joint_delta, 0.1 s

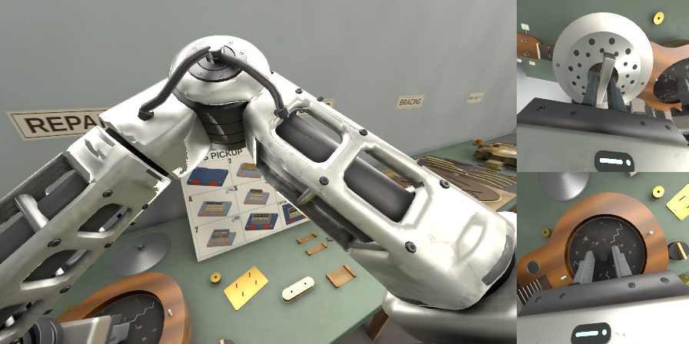R joints 121 -16 -112 101 -85 76 -45, 348 82 98, 43 -19 -88, -40 -92 0, 33. L joints 125 70 -113 114 -76 94 36, 377 316 171, 0 0 -100, -12 -99 0, 17. Torso joints 397. Base. Camera 117 -49 441, 75 -48 -45, -54 -84 0

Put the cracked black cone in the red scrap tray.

R499500499501499499501479 L501500500500501501500483 B500500500
